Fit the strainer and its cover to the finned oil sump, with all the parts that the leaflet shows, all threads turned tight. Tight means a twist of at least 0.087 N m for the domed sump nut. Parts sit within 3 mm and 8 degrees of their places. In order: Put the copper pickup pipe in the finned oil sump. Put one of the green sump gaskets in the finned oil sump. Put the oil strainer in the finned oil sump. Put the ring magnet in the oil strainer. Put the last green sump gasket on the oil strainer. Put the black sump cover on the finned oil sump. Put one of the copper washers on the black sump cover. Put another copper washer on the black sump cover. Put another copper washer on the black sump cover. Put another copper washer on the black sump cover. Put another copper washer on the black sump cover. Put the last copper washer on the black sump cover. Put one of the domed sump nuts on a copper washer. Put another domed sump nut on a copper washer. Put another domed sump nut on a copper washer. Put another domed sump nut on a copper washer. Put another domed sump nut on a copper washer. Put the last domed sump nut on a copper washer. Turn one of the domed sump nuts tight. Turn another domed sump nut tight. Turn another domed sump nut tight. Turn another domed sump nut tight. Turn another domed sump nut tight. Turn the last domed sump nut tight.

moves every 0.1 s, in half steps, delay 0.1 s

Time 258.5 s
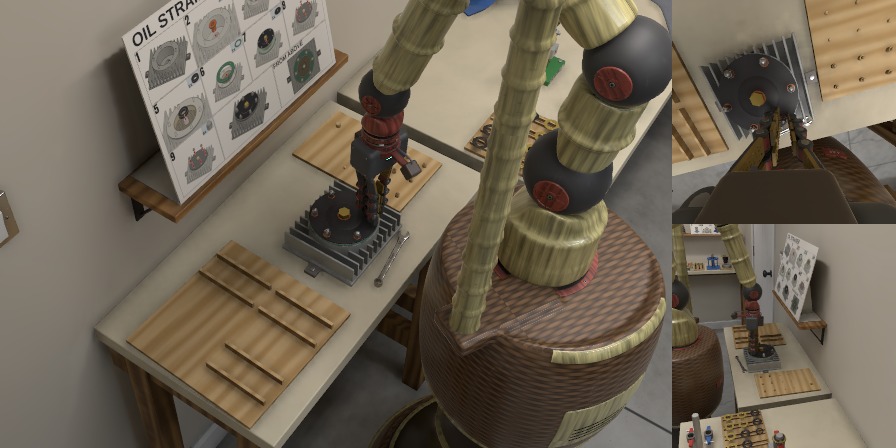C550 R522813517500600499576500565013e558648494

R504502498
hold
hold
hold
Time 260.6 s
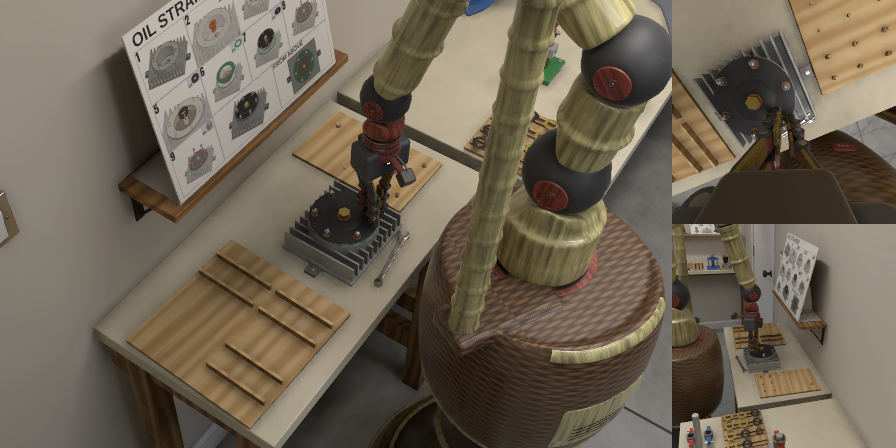C550 R522814516500600500586500550007e558649494

hold
R504496498
hold
R504496498500502500500
R504496498500514500500
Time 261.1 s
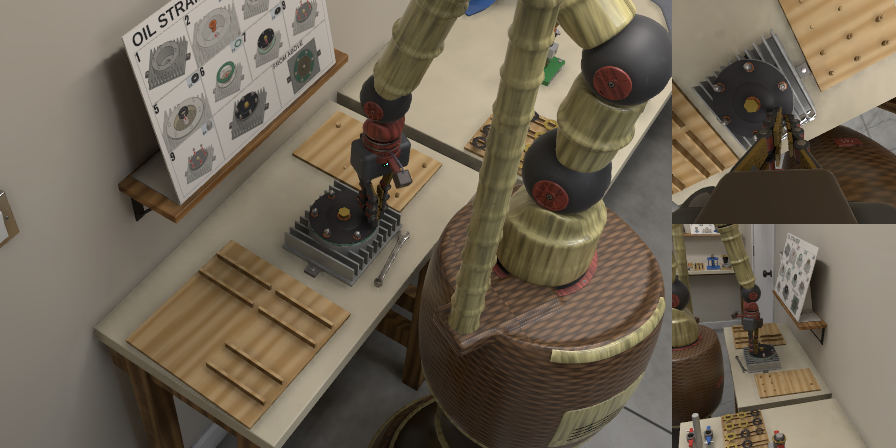C550 R522814516500600500589500545006e558649494

R504496498500528500500
R504496498500534500500
R504496498498532500500
R504496498498520500500
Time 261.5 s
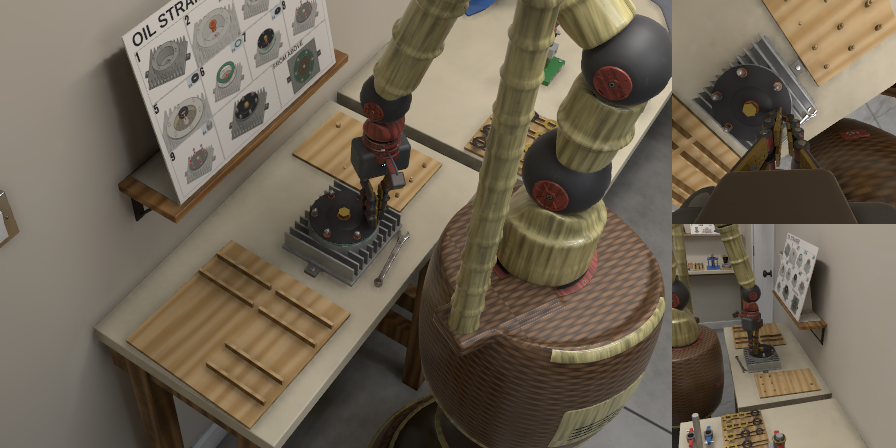C550 R522814516500600500594500533006e558649494

R504496498500510500500
hold
hold
R504496498500500500511
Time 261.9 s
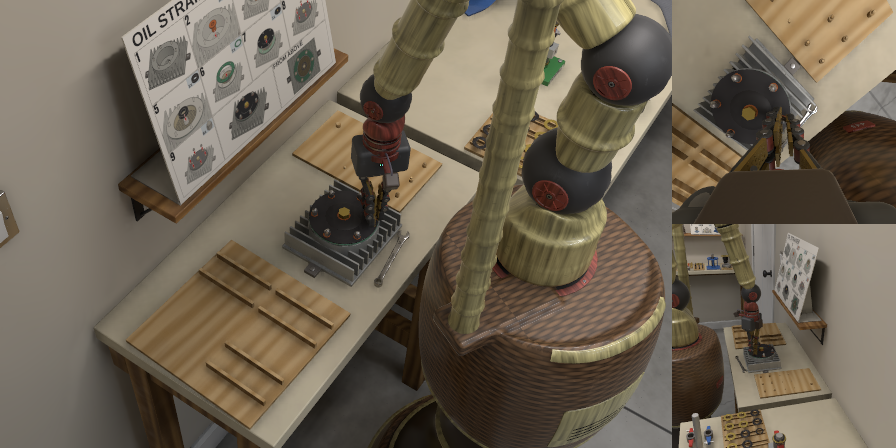C550 R523814516500600500598500521006e558649494

hold
hold
hold
hold
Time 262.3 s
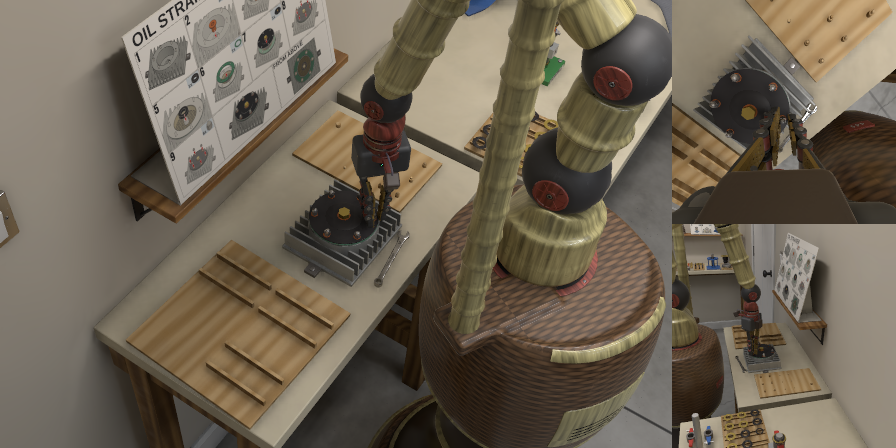C550 R523814516500600500598500521016e558649494

hold
R502494500
R502478500
R502458498500500500540
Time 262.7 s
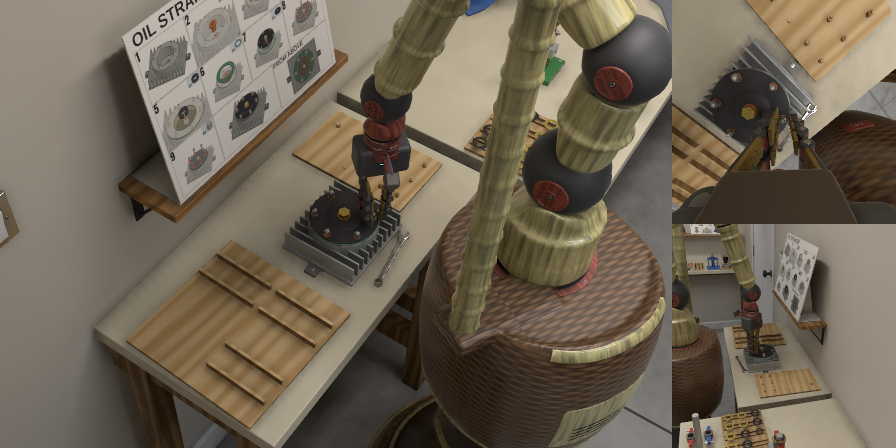C550 R523813516500600500598500521017e558648494

R504434498500500500540
R504416498500500500540
R502422498500500500540
R502440498500500498540
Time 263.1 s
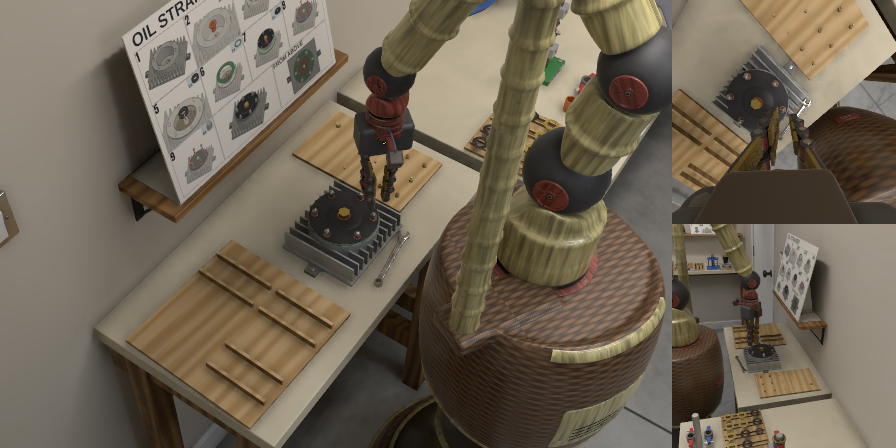C550 R523799516500600500598500521017e569642487

R502460500498500498540
R500474500498500500535
R502484500
R504488500
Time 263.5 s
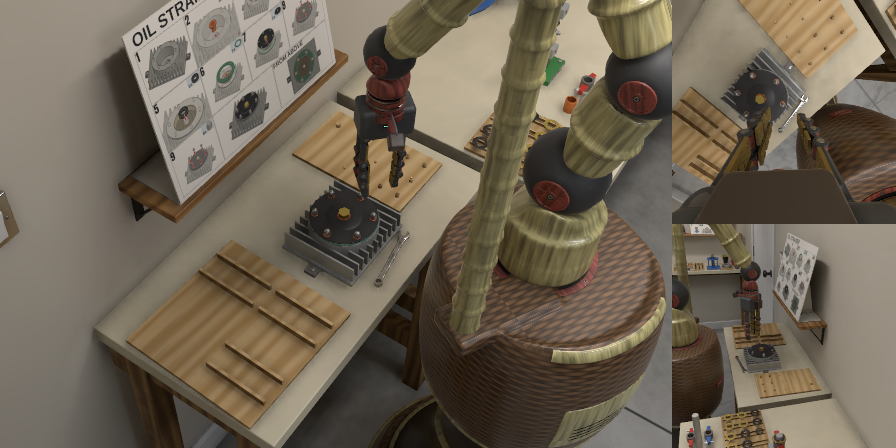C550 R522791516500600500598500521047e576639482

R504492498
R502494498
hold
hold
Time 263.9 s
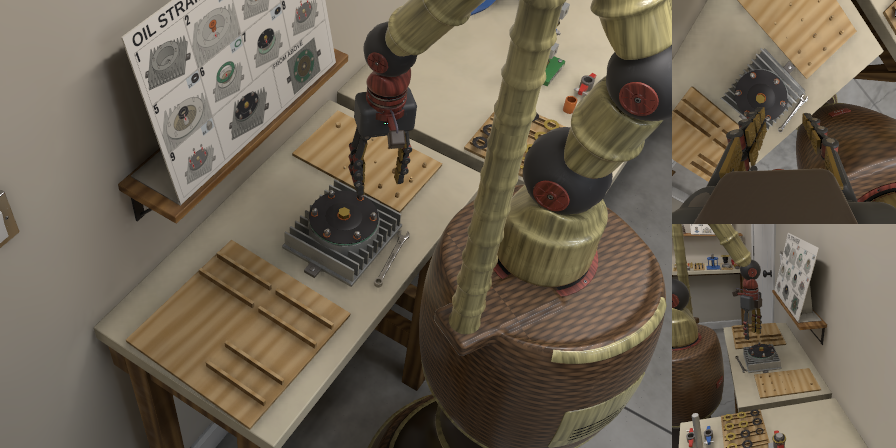C550 R523790516500600500598500521061e577639481

hold
hold
hold
hold
